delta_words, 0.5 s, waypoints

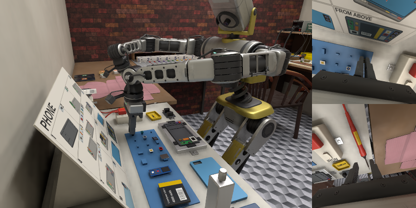R -103 322 913, 33 94 10, -31 0 95, 33. L -89 379 655, -8 100 -2, -31 0 95, 5. Base. Camera 409, 0 39 92, 100 0 0

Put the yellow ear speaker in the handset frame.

L right 56 up 14 away 25 tipnear 1 tipright 2 open 2 B500500500
